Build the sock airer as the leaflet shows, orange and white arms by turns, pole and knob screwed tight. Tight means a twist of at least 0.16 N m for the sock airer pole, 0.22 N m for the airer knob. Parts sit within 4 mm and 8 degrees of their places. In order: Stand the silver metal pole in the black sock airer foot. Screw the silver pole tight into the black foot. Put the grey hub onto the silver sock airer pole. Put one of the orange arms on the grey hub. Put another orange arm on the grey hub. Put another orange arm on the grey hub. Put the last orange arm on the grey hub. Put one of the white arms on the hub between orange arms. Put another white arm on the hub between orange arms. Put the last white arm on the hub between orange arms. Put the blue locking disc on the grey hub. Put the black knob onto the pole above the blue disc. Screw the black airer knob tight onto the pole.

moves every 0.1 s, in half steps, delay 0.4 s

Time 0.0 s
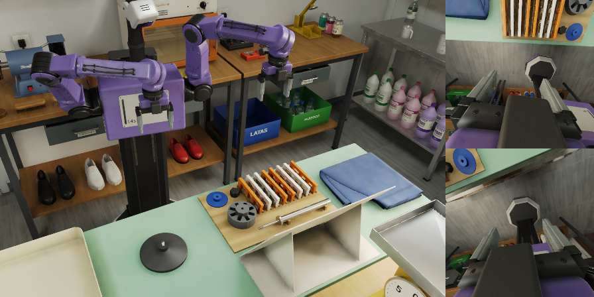C537 R448693536500600500406500467094e364639539 L552671561500600500406500467094e482627605

hold
R500496500 L500496500
R500486500e500486500 L500486500e500486500
R500472500e500470500 L500472500e500470500
R500456500e500454500 L500456500e500454500
R500444502e500448502 L500442502e502448500
R500434502e500446504 L500434502e504448502
R500440500e500448502 L500442500e502450502
R500448500e500450500 L500450500e500450500
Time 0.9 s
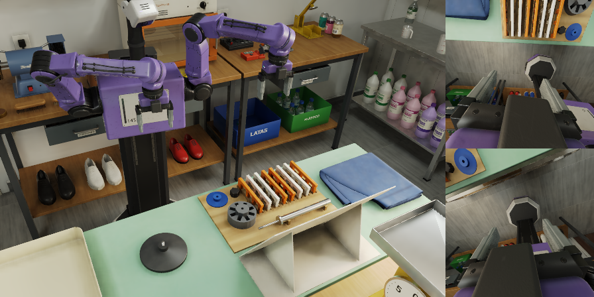C537 R448691536500600500406500467094e364637539 L553669561500600500406500467094e482625605

R500450500e500450500 L500450500e500450500
R500452500e500450500 L500450500e498450500
R498450500e500450500 L498450500e500450500
R498450500e500450500 L498450500e500450500
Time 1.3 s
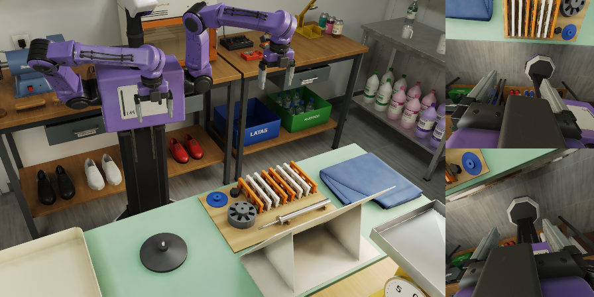C537 R448680536500600500406500467094e364628539 L552658561500600500406500467094e482616605

R500450500e500450500 L500450500e500450500
R500450500e500450500 L500450500e500450500
R500452500e500450500 L500452500e500450500
R500452500e500450498 L500454500e498450500
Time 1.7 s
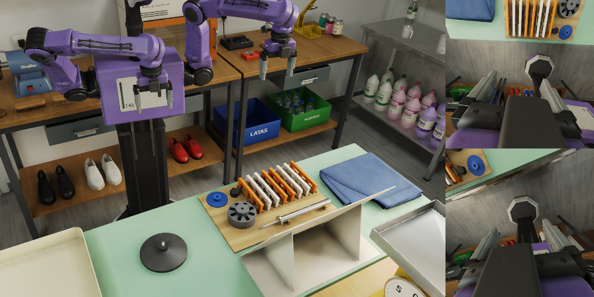C537 R448672536500600500406500467094e364619539 L552650561500600500406500467094e482607605

R500460500e500452496 L500460500e496450498
R500472500e500464496 L500472500e496460498
hold
L500496500
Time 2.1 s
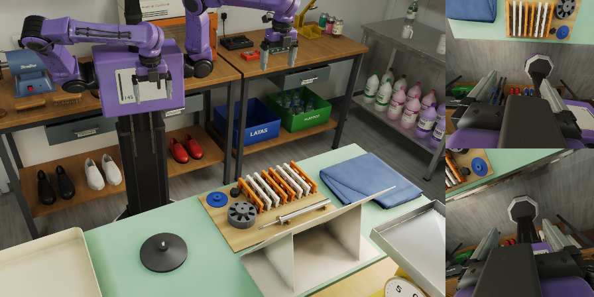C537 R448663536500600500406500467094e364610539 L552641561500600500406500467094e482598605

R500500500
hold
hold
hold
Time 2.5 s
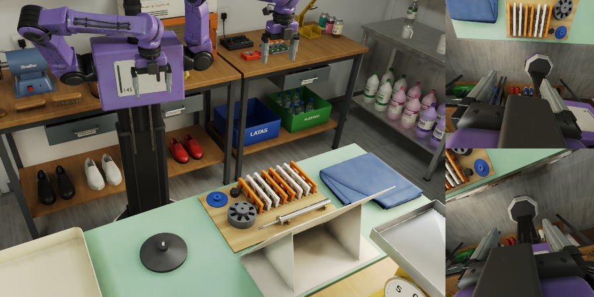C537 R448657536500600500406500467094e364603539 L552635561500600500406500467094e482591604

B500500496
B501500489
B503500478
B504500467
R496500496 L496500496 B505500457
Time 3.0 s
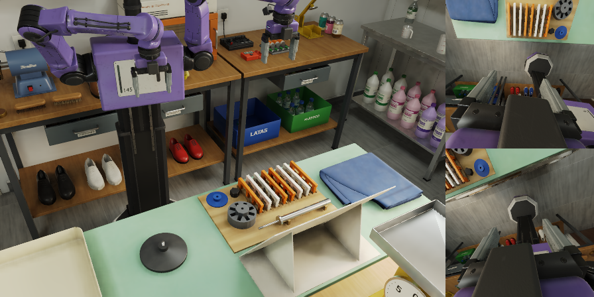C537 R448657536500600500406500467094e364603539 L552635561500600500406500467094e482591605

B506500448
L496498498 B508500441
L498498498 B509500433
B509499427
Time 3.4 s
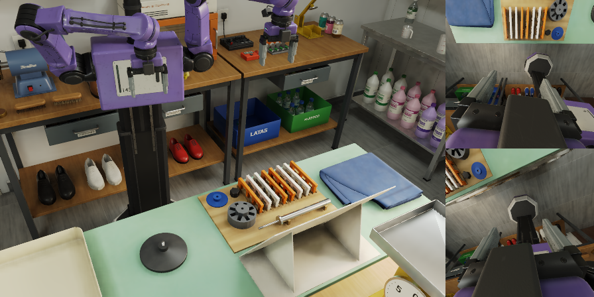C537 R444657534500600500404500472094e360603541 L550635553500600500404500472094e481591600

R498500500 L498500498 B509499421
B510499418
B511499415
B511499413
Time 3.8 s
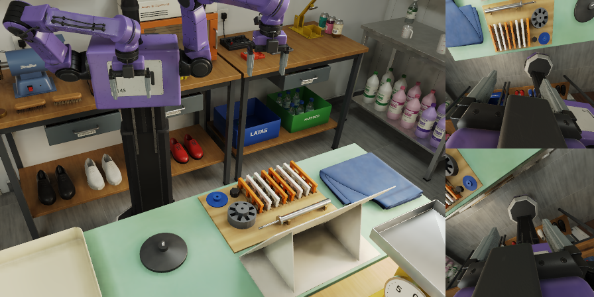C537 R433657528500600500401500485094e349603548 L540635533500600500401500485094e478591588

L498500500 B511499413
B511499414
B510499416
B510499419
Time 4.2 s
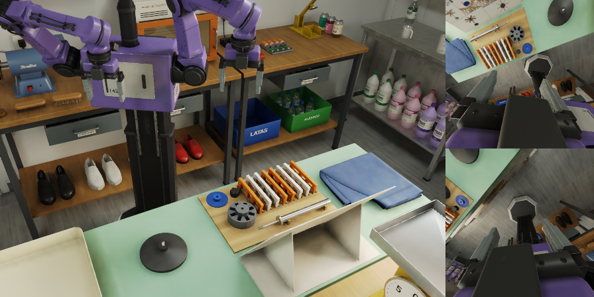C537 R410657523500600500401500510094e335603562 L515635501500600500401500510094e470591571

B509499425
B509499431
B507499438
L504498500 B507499445
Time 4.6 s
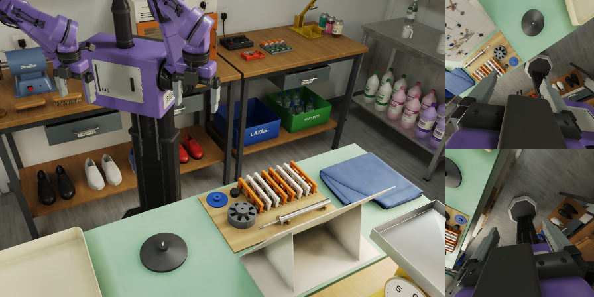C537 R388657524500600500406500534094e325603580 L484635477500600500406500534094e457591556

B506499454
B505500463
R502500498 L502500500 B503500473
L504500500 B502500483
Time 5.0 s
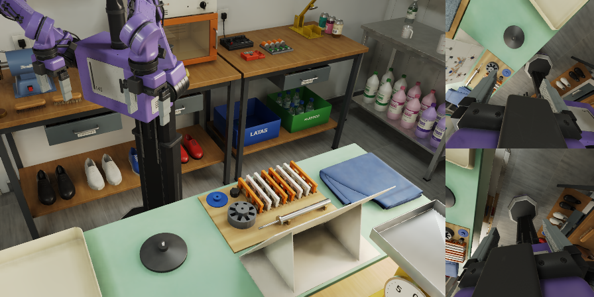C537 R371657528500600500414500550094e319603596 L457635464500600500414500550094e444591546

L506500503 B502500493
R504498500 B510500498
B525500500
B541500501
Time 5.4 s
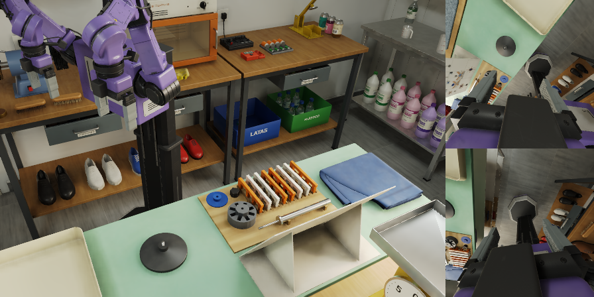C537 R360657533500600500421500561094e318603605 L437635458500600500421500561094e437591542

B552500502
B558500501
B556500501
B547500500
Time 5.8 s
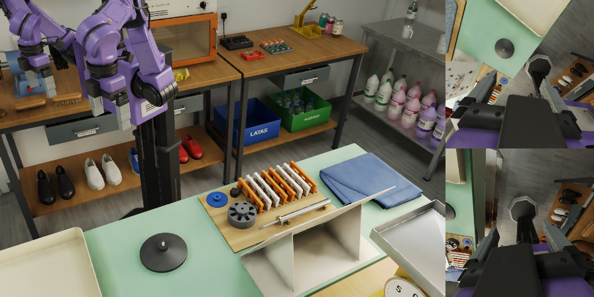C537 R359657533500600499422500562094e315603603 L435635457500600499422500563094e433591538

L509496509 B533500500
B516500500
B505500505
B501500512
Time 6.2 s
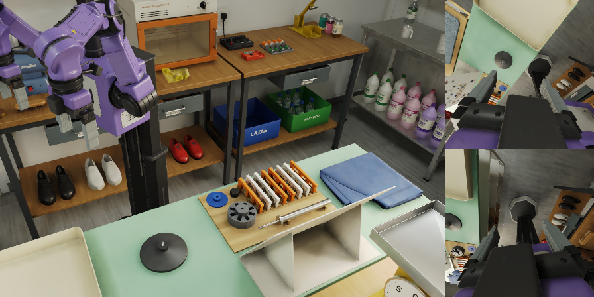C537 R344657514500600500422500562094e302603586 L420635439500600500422500563094e419591521

B502500522
B503500532
R499502492 L499504494 B505500542
L502502496 B507500551
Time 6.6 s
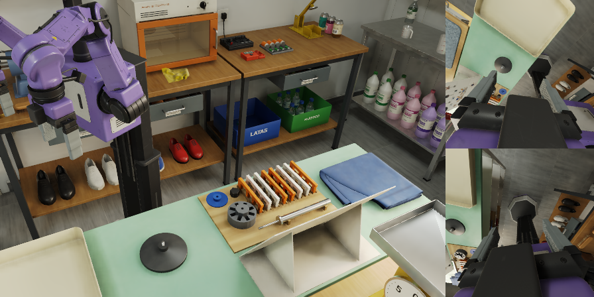C537 R338657505500600500422500562094e296603578 L414635430500600500422500562094e414591514

B507500560
B508500568
B509501574
R502500500 B510501579
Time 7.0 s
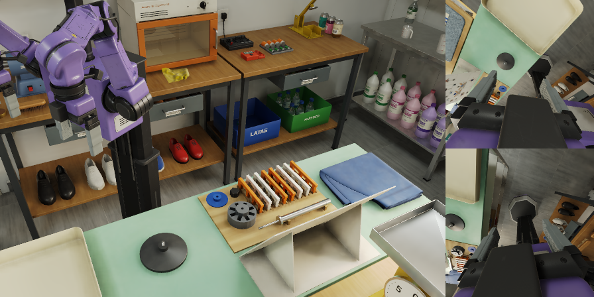C537 R343657500500600500417500555094e295603569 L426635432500600500417500555094e418591515

L500500498 B510501582
B510501585
L502500502 B510501587
B511501588
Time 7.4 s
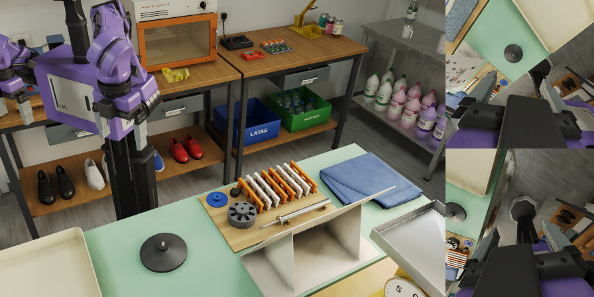C537 R357657490500600500408500539094e297603549 L450635438500600500408500539094e428591518

B511501587
B510501585
B509501582
B509501577
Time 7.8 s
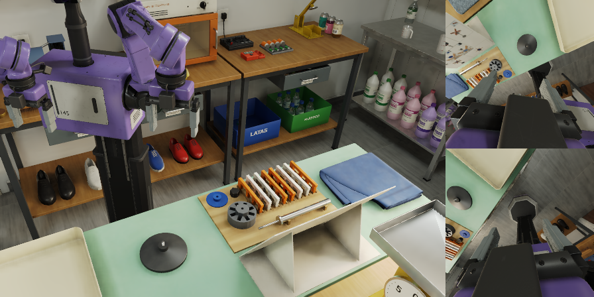C537 R376657479500600500401500516094e304603523 L479635451500600500401500517094e438591524

B509501570
B508501563
B507500556
L498498498 B506500548
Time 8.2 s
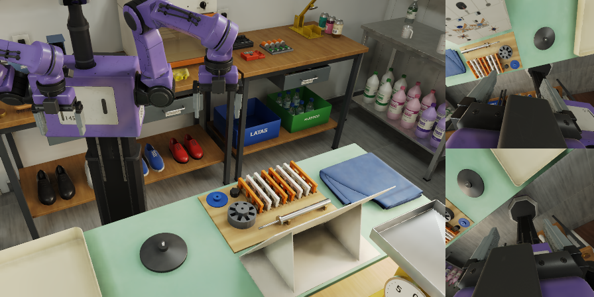C537 R397657475500600500400500492094e317603500 L504635472500600500400500493094e447591533

B505500539
B504500529
L496500500 B502500519
R496500500 L496500498
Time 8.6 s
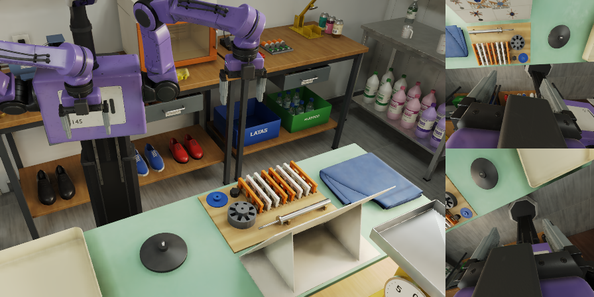C537 R412657474500600500403500476094e330603484 L519635489500600500403500476094e453591541

hold
hold
hold
hold
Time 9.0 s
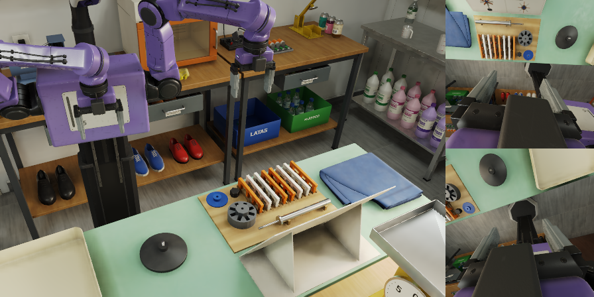C537 R422657475500600500406500466094e338603477 L526635501500600500406500466094e455591544

hold
hold
hold
hold
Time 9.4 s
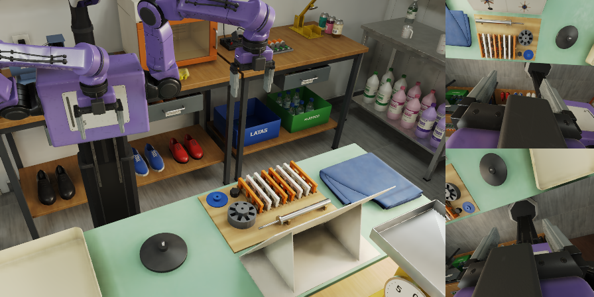C537 R422657475500600500406500465094e338603477 L526635502500600500406500466094e455591545

R497524488 L536518498508520503500e535510474
R495550473498496498500 L577538498518540504500e572522450
R496578459493484493500 L615566495526558505500e606534437
R499590452485470486500 L630582492530564503460e613544440
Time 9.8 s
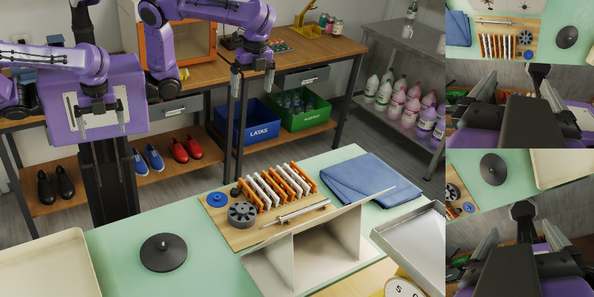C537 R422657475500600500406500466094e338603477 L526635501500600500406500466094e455591545

R495598455482460480500 L630594492532568500460e605554443
R490598461478458477500 L621600495531570495460e591560446
R483598468479458475500 L609608496531570491476e568560447
R483598472479456475500 L601616495529570489500e552558449
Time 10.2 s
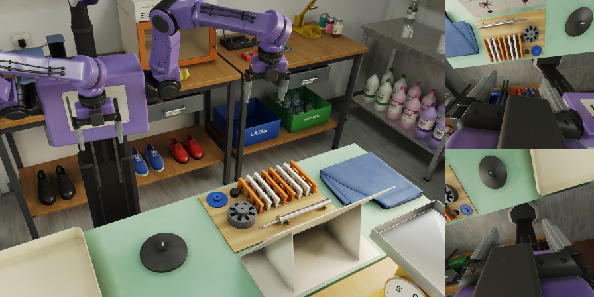C537 R421666471503600498408502461094e337606474 L539642501499599511401500489092e465594538

R483602476478456477500 L595624493528572485500
R484602480478456477500 L590632488526572483500
R483598488478458477500 L580636487525572479500
R480590496480462480500 L570638486523572476500
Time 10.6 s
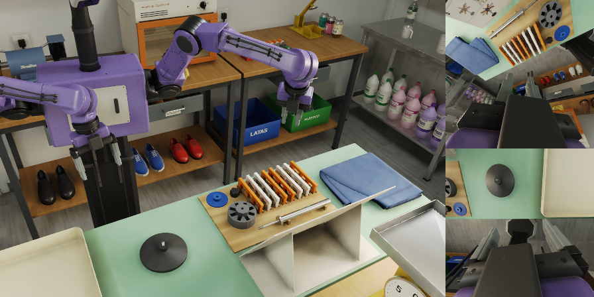C537 R420682464516598488420506441094e329613468 L558658500506596526403499526030e482604528

R480580502482466482500 L558640484521570474500
R481568504486470484500 L550644483517564476500
R485556504487476487500 L540646484510544483500
R489546505491480489500 L530644485
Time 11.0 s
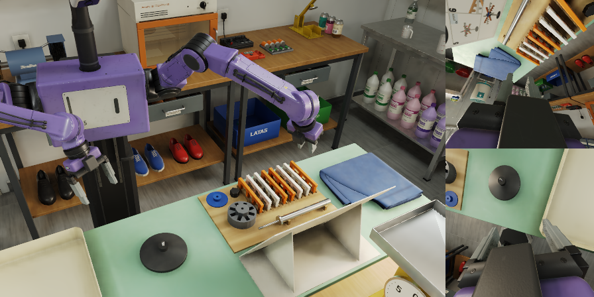C537 R417702460535592482442506419094e320622464 L576684498531588535426499567030e488613520

R491536505491484491500 L519632488
R491530505493486493500 L513612491e521580472
R491524505494490495500 L507586493498502498500
R492520503496492496500 L503566494
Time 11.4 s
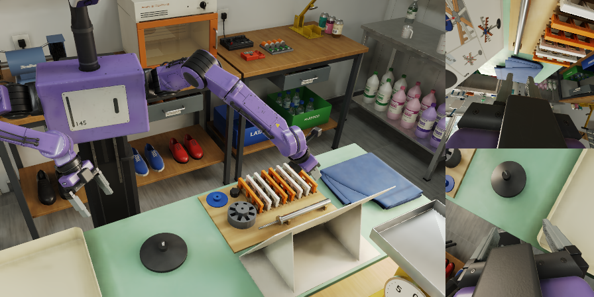C537 R414714461547586481458503409094e314629462 L584709495552580529452499588030e489623512

R494512501 L501548494
R498506502 L500538498
L502522498
hold
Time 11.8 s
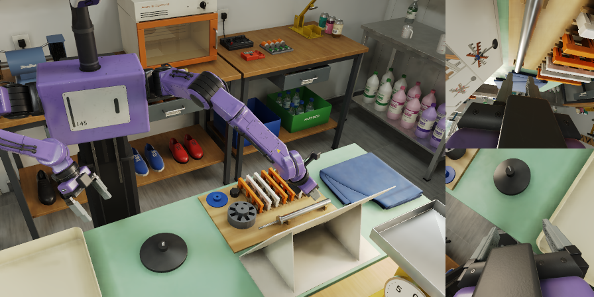C537 R413719462552583482466501406094e311633461 L587728494553580528454499589030e493637507

L500502500
hold
hold
hold
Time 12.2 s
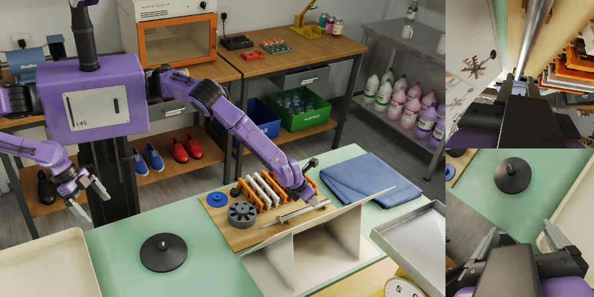C537 R412721462553583482467501405094e310635461 L587734493554580528454500589030e494643506

hold
L500524500
L500546500
R500500500500498500500 L500560502500498500500
L500552500
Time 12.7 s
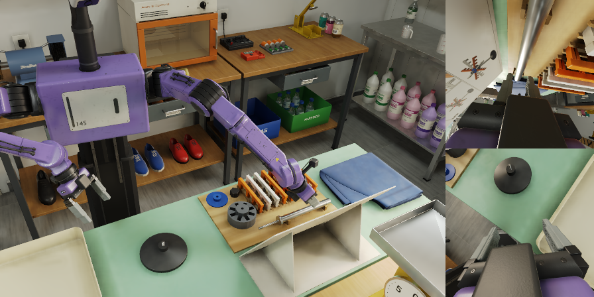C537 R412721462553583482467501405094e310635460 L587734493554580528454500589030e494643506

L500534500
L500516500500500500470
L500502500
R498500500
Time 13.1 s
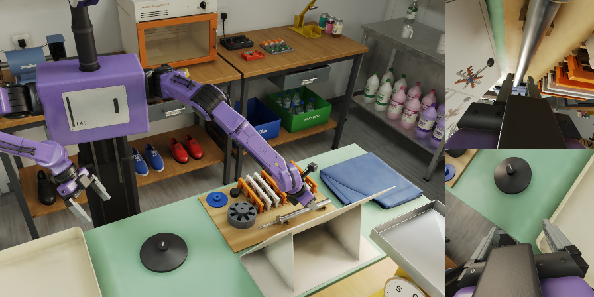C537 R412720462553583482468501405094e310635461 L587740493554580528454500589030e496648505

hold
L498492500
L492458497498500504500
L481418492495500511500
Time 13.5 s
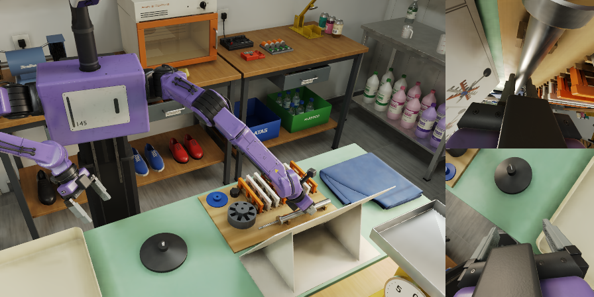C537 R412721462553583483468501405094e310635461 L587745493553580528453500588021e496651505

L452388481483500530500
L417386471474500549500
L384400457465500562500
L365420447464500568500
L352442441464500570500e524430587
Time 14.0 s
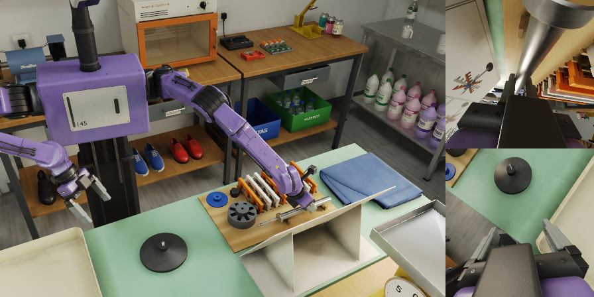C537 R412721462553583483468501405094e310635461 L586739492552581527454500589021e496645506

L344456438464500572500e527456580
L338466436462500572500e532474574
L336472435462500570500
L338476438462500570500
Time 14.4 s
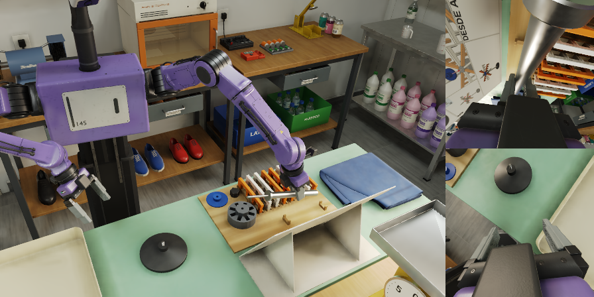C537 R412721462553583483468501405094e310635461 L569721486523597511453501589021e499623520

L338480438462502570500
L338480438462500570500
L340482438464500568500e548548536
L351486443469500559500e538546520
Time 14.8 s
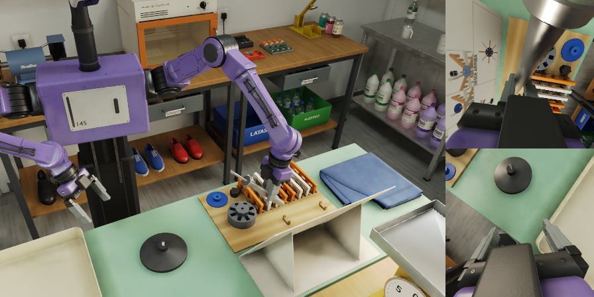C537 R412721462553583483468501405094e310635461 L541715476481598490453500588021e504616533

L365492449475500545500e528540505
L386496457485500528500e511522493
L405502465
L422504473
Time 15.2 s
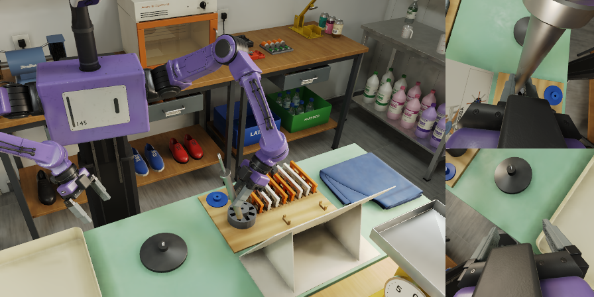C537 R412721462553583483468501405094e310635461 L513712465444578471453500588021e512621542

L436506479
L448506482498500500500
L457506485
L467506488
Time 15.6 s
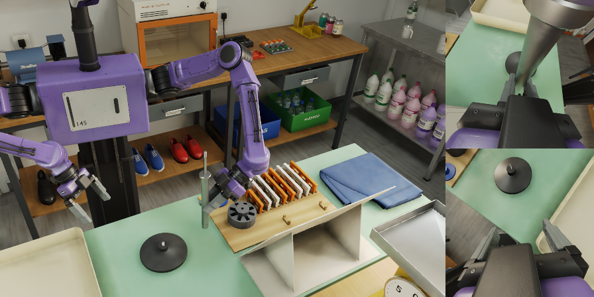C537 R412721462553583483468501405094e310635461 L492712457429561464454499589021e515626541

L473506491
L479506494
L483504494
L488502497
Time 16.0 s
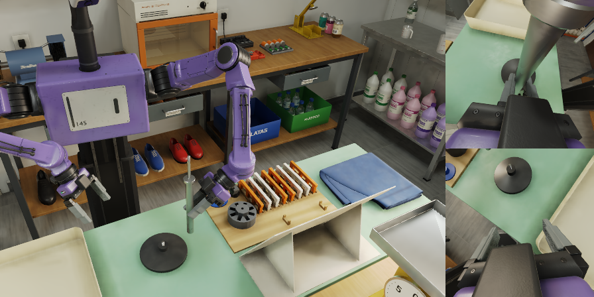C537 R412721462553583483468501405094e310635461 L482713454429560463454500589021e513626538

hold
hold
hold
hold
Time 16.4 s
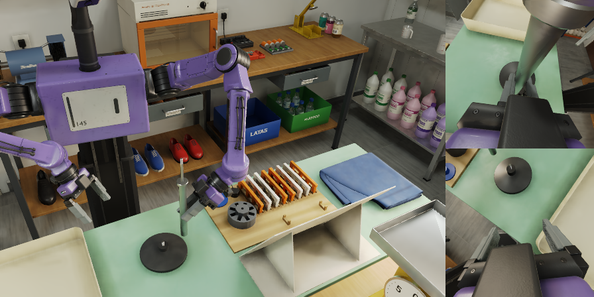C537 R412721462553583483468501405094e310635461 L477715453429560463454500589021e512626536

L500498500
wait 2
L477500489
L456500481
L442500475
L446500476e481494472
L456500481
